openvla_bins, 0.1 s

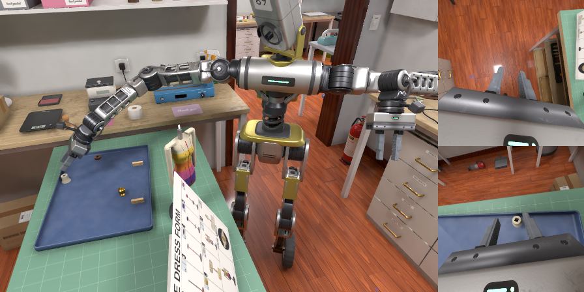R -600 68 1075, -63 76 17, -41 -51 76, 49. L 478 28 789, -3 100 8, -100 -3 6, 31. Base. Camera 751, 0 -83 -56

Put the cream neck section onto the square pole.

128 128 128 128 128 128 114 128 128 128 128 128 128 72 128 128 128
